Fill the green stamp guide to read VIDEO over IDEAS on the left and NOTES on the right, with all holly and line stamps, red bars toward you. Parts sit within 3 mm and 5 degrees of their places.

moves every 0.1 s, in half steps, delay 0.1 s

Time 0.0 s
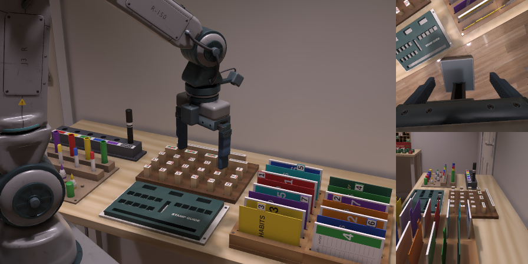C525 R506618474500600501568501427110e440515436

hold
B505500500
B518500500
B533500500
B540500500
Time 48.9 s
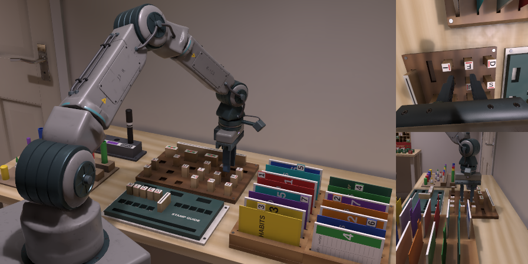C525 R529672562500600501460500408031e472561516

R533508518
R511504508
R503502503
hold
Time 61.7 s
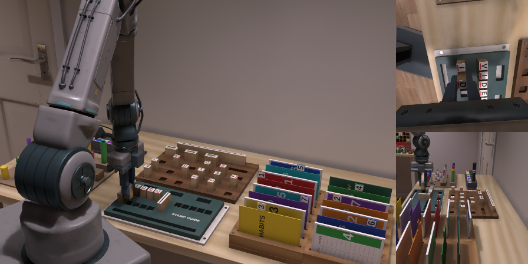C525 R457673529500600500540500591017e462533494

hold
R500502500
hold
hold
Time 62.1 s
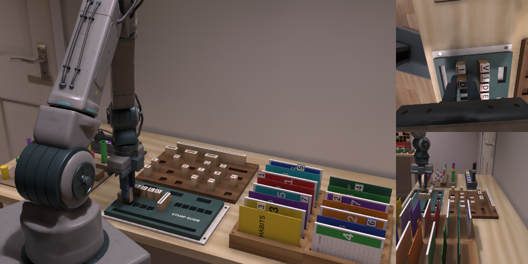C525 R457675529500600501541499591017e461535496

hold
R501500499
R501504499
R501508499
R500510500
R500512500
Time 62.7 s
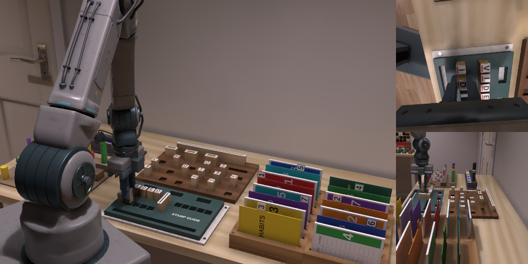C525 R457676529500600501541499591017e461535496

R500512500
R500510500
R500510500
R500508500
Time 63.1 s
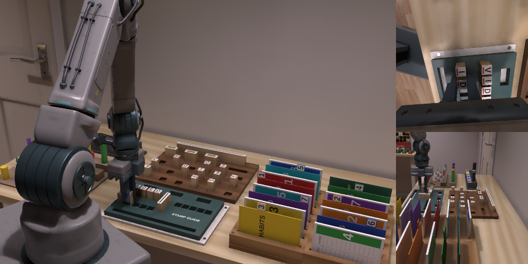C525 R457678529500600501541499591017e461537498

hold
hold
hold
R500500500500500500510
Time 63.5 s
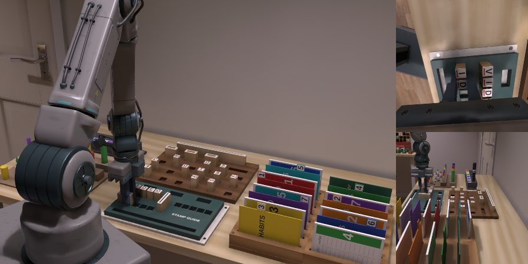C525 R457679529500600501541499591017e461537499

R500500500500500500509
hold
hold
R500496500
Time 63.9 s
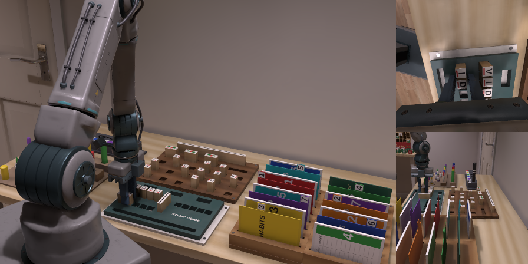C525 R457679529500600501541499591026e461537500

R500490500
R500478500
R500462500
R503458514
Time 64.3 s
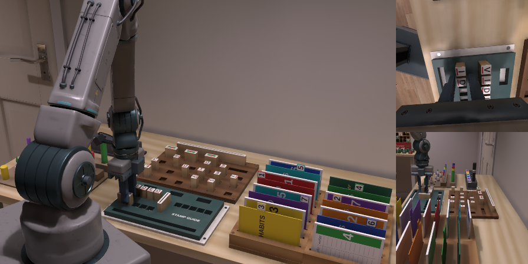C525 R457676529500600501541499591026e461536498

R509468534
R516484566499500501505e514510508
R522494598e520530531
R524500623
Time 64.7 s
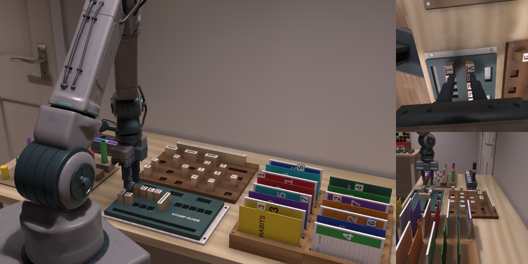C525 R459671538500600500541500591031e463534494

R527504631
R527508623
R523510602
R514512571
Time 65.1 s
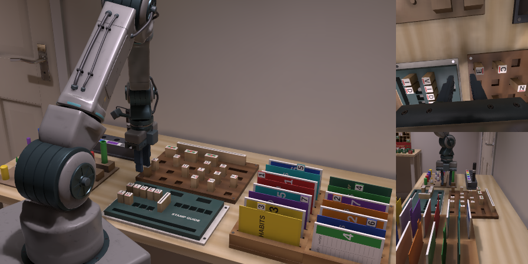C525 R464672563499600499541501591031e468544504

R507508538
R503504514
hold
hold
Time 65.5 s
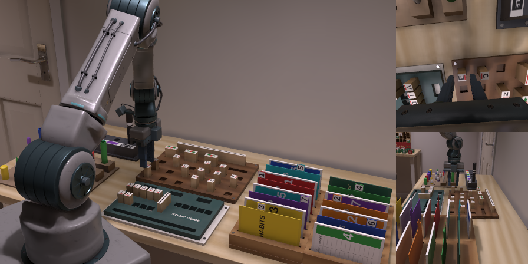C525 R466673570499600500541501591031e469550509

hold
R500508500
R500516500
R500526500
R500528500
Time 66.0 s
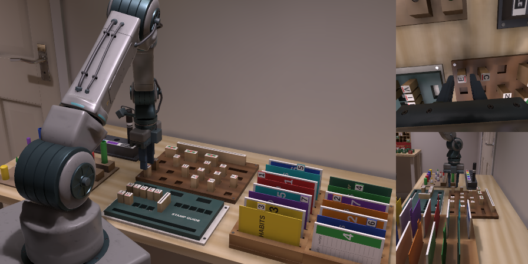C525 R466675570499600500541500591031e469551510

R501526499
R501520499
hold
R500504500501500499479
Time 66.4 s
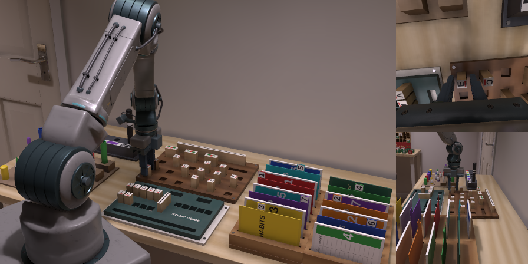C525 R466680570499600500541500591031e470554512

hold
hold
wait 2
R499494499
R499486499
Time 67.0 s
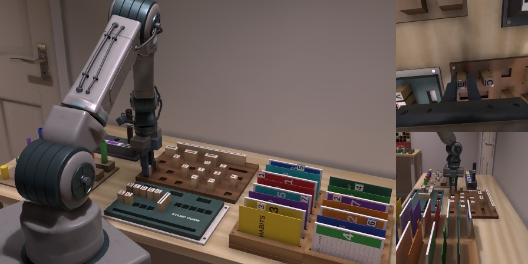C525 R466680570500600501541499591017e469554512

R500468500
R500452500
R500442497499506501500
R500444492499518501500
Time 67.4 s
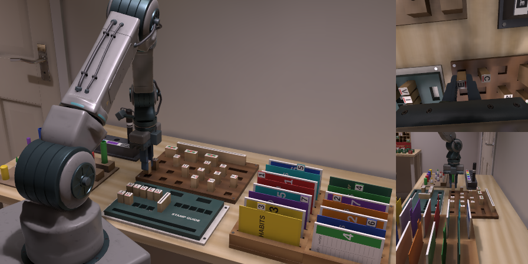C525 R466675570500600501541499591017e469551510

R499460479500544500500
R497478466500570500500
R496492453500594500500
R496496448500608500500
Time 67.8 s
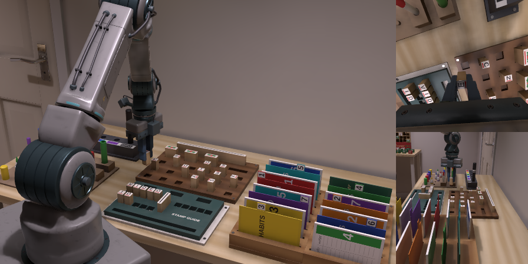C525 R465666566500600501564500577017e466544505

R496498445500614500500
R494500443500616500500
R497500443499616501500
R497500443499616501500
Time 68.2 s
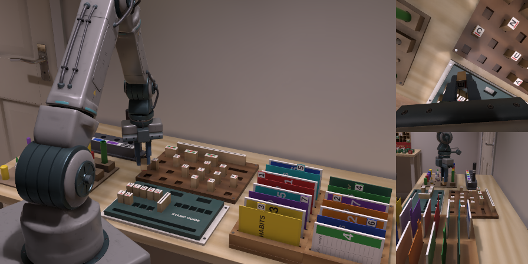C525 R464666555500600501599500510017e457538501

R496500445500616500500
R494500443499616499500
R494500443499616499500
R496500445500616500500
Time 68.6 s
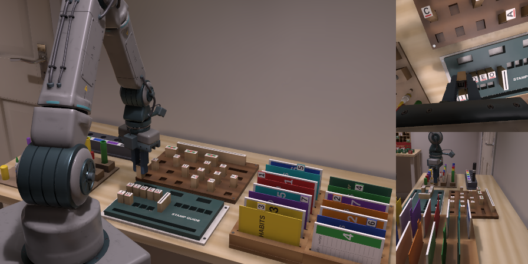C525 R464666544500600501576501435017e449534498

R496500445500616500500
R496500445500614500500
R494502449500604500500
R497508458500588500500
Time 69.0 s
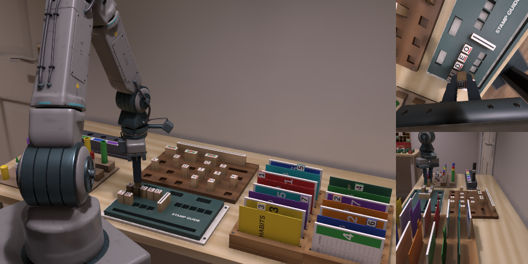C525 R463666533500600501506501400017e442531494

R497518472500560500500
R499530484500534500500
R499536493
R501536499500504500500
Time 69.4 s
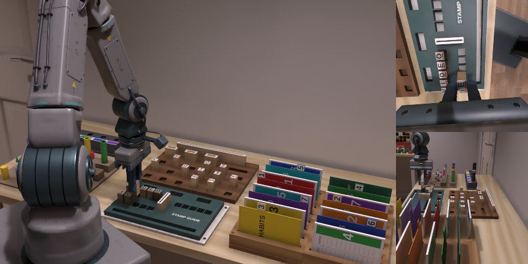C525 R462669527500600501461501408017e440531495

R501526501
R500516500
hold
hold
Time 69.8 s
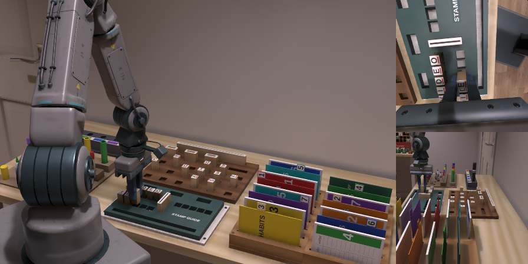C525 R462675527500600501459501409017e443535499

hold
R500502500
R500504500
R500508500
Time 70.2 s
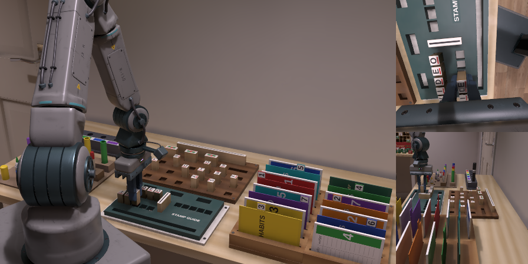C525 R462675526500600501459501409017e443535500

R500510500
R500512500
R500512500
R500512500
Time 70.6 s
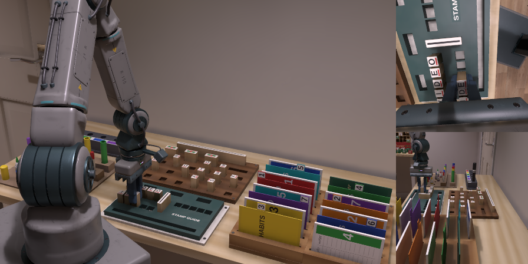C525 R462678526500600501459501409017e444536501

R500510500
R500508500
hold
hold
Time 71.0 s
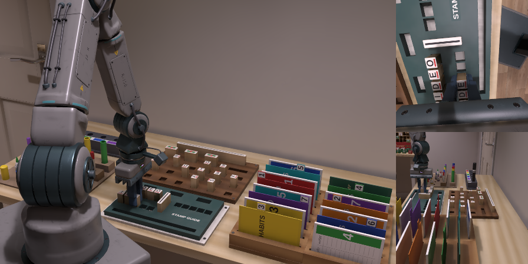C525 R462680527500600501459501409017e445537503

hold
R500500500500500500510
R500500500500500500509
hold
hold
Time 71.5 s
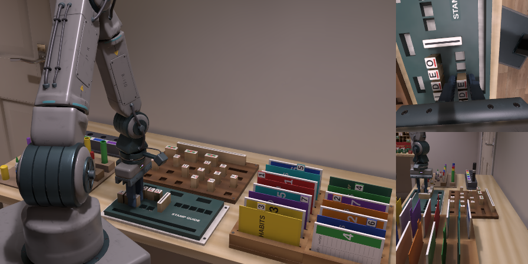C525 R462680527500600501459501409026e445538503

R500496500
R500490500
R500476500
R500462500
R510458507500488500500
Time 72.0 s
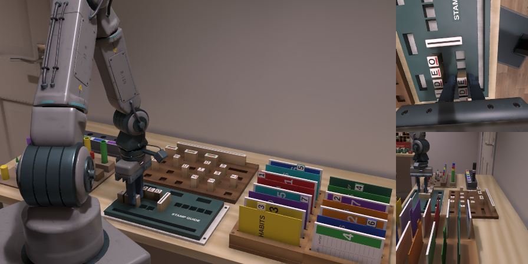C525 R462676527500600501459501409026e444536501

R526468517500472500500
R548482534500446500505e524502501
R572494549500420500500
R588500562500400500500
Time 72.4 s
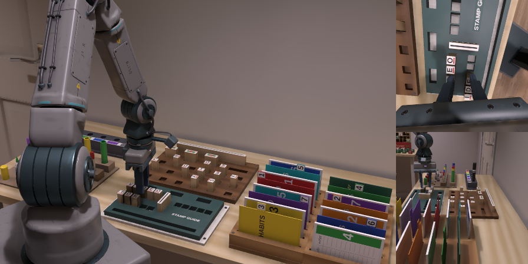C525 R469671531500600501484501401031e444533498

R598500566500392500500
R599502568500388500500
R599502568500388500500
R589506563500398500500
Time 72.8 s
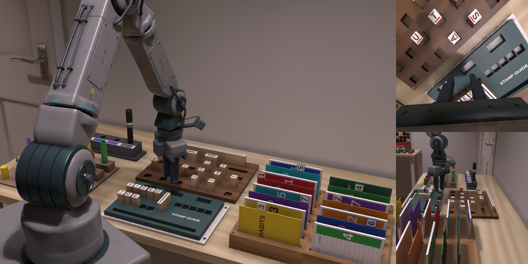C525 R488671545500600501556501417031e459539501

R574510551501416499500
R550512535501440499500
R527510518500468500500
R510506507500488500500
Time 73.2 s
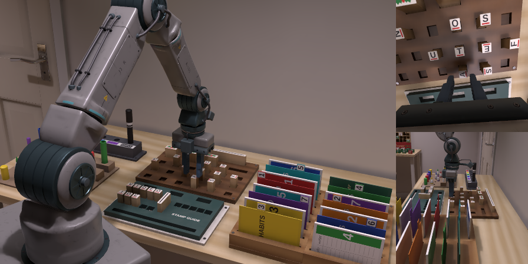C525 R501673554500600501590500457031e473546504

hold
hold
hold
hold
R500508500
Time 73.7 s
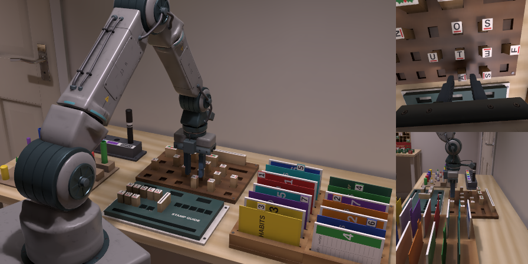C525 R502673554500600501591501459031e475547504

R500516500
R500526500
R500528500
R500526500
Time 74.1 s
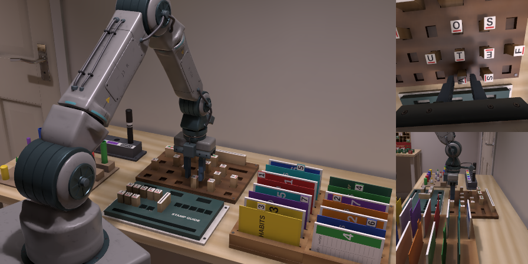C525 R502677554500600501591500459031e475549505

R500518500
R500510500
R500502500500500500479
hold
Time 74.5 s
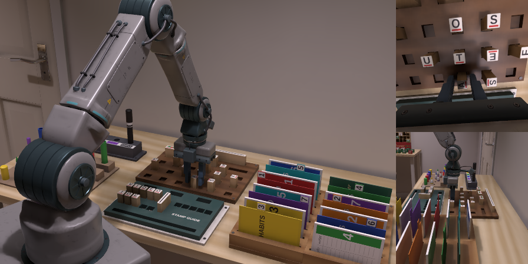C525 R502680554500600501591500459028e476551507

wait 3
R500496500
R500488500
R500468500
R499452499
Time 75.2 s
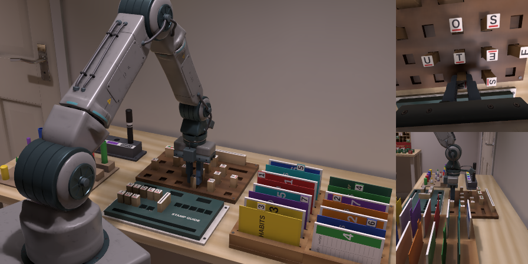C525 R502679554500600500591500459017e476551507

R494442494500506500500
R487444487500518500500
R467460470500544500500
R443476452500572500500
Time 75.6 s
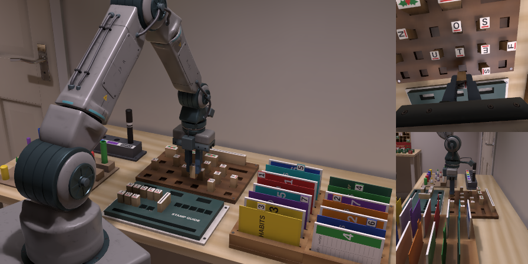C525 R501669553500600501589500454017e473544502

R423492435500596500500
R414496425500612500500
R409500421499620501500
R411500422499618501500
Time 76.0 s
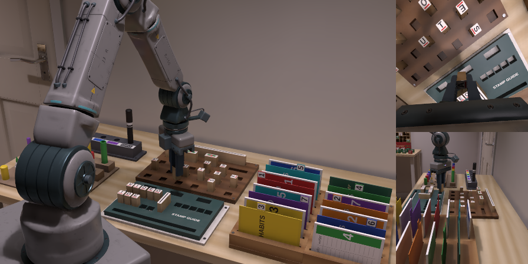C525 R487666542500600501547501412017e459536498

R419504428499608501500
R431508439500592500500
R453520459500562500500
R474530477500534500500
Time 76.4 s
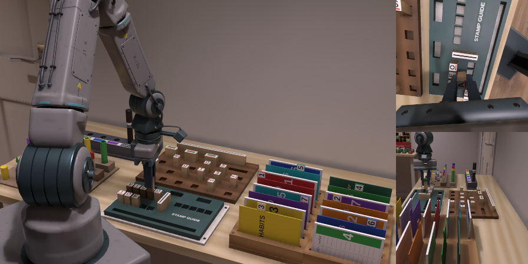C525 R471667527500600501474501403017e446530494

R491536492499514501500
R497536497
R500526500
R500514500
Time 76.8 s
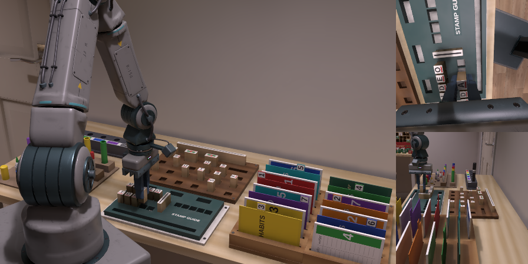C525 R467673524500600500459500409017e446533498

R501504501
hold
R500500500
hold
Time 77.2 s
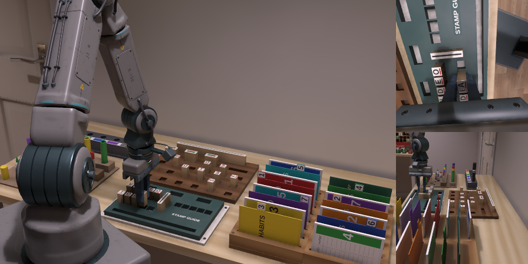C525 R468675524500600501459500409017e448535499

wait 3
R500504500
R500506500
R500510500
R500510500
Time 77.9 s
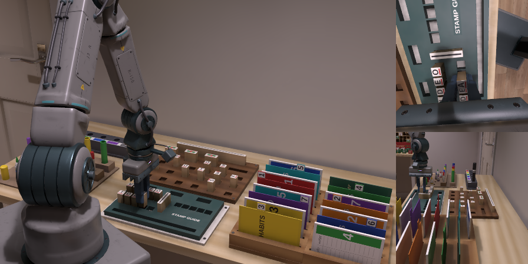C525 R467676524500600500459500409017e448535499

R500512500
R500512500
R500512500
R500510500
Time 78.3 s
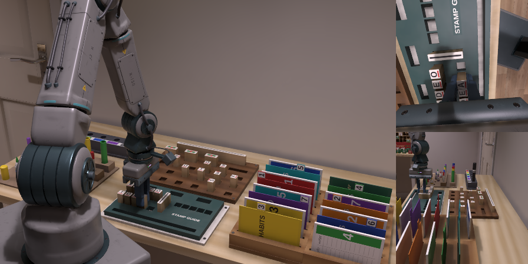C525 R467678524500600500459500409017e449536501

hold
R500502500
hold
hold
R500500500500500500510
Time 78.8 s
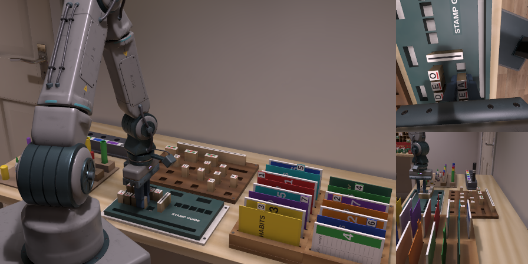C525 R467680524500600500459500409017e450537502

R500500500500500500509
hold
hold
R500496500
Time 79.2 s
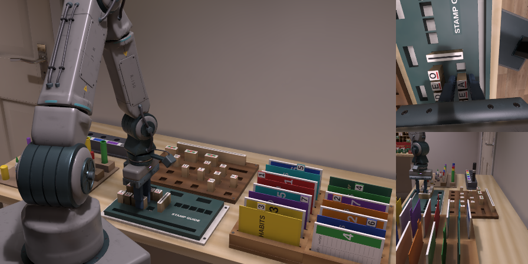C525 R467680524500600500459500409026e450537502

R500490500
R500476500
R501462501
R511458506500488500500
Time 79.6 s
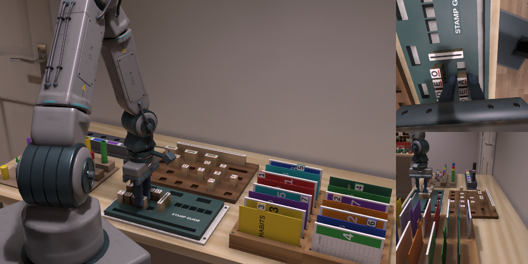C525 R467676524500600500459500409026e449536501

R530468515500472500500
R558482530500446500505
R585494545500420500500
R603500555500400500500
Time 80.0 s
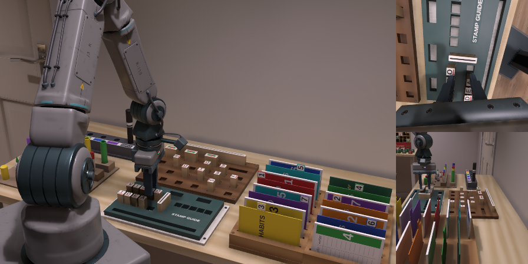C525 R475671529500600501484501401031e449533497

R613500559500390500500
R616502559500388500500e586536510
R615502560501388499500e588540508
R603506555501398499500e582542505
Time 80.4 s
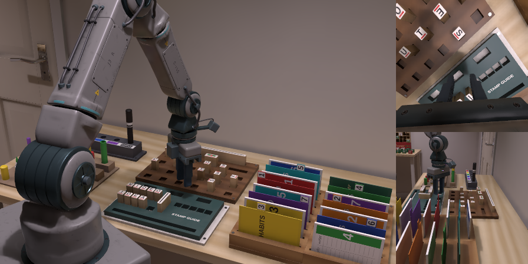C525 R498671541500600500556500417031e466539499

R586510546501416499500e572542504
R559512531500442500500e551536506
R531510517500468500500e528520503
R511504506500486500500e510508501
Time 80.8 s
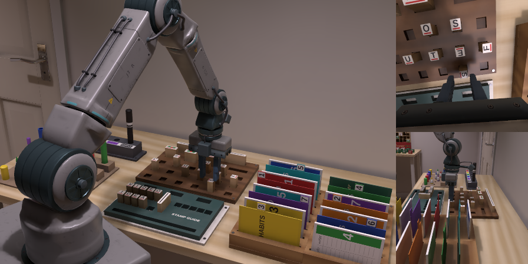C525 R513673549500600500590500457031e481547500

hold
hold
hold
R500508500
R500518500
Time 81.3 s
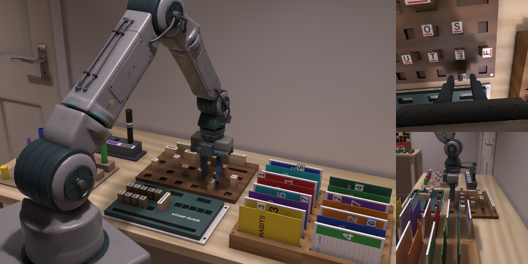C525 R514673549500600500592500460031e482548500

R500528500
R500528500
R500524500
R500518500
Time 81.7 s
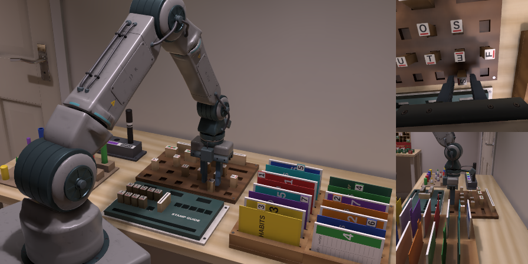C525 R514678549500600500591500460031e483551502

R500510500
R499504499501500499479
R500500500
hold
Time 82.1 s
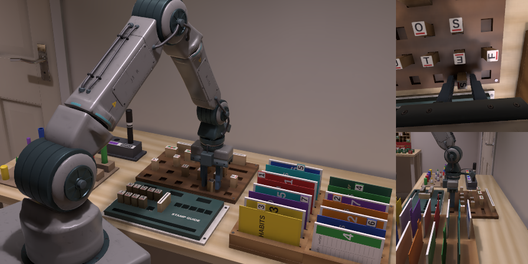C525 R514680549500600501591500460031e484552503

hold
hold
R500494500
R500488500
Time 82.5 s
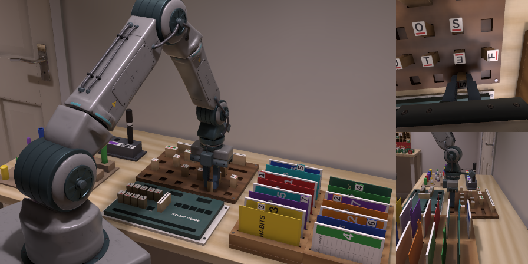C525 R514680549500600501591500460017e484552503

R499470499
R499452499
R493440496499494501500
R483444489499482501500
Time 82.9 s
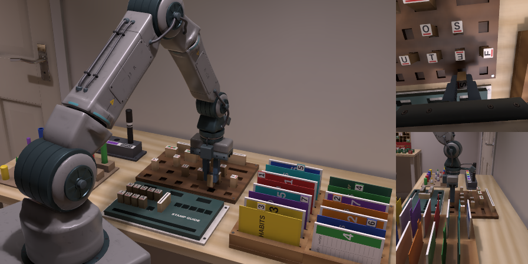C525 R514673549501600501592500460017e482549501

R459460473500456500500
R433476456500428500500
R409490441500404500500
R398498432499388501500
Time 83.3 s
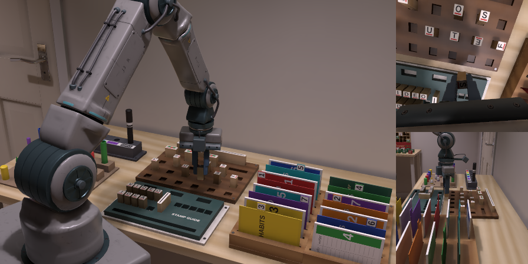C525 R504666543500600501600500495017e479540494

R392500430499382501500
R392500430500382500500
R402504437500392500500
R416508445499408501500
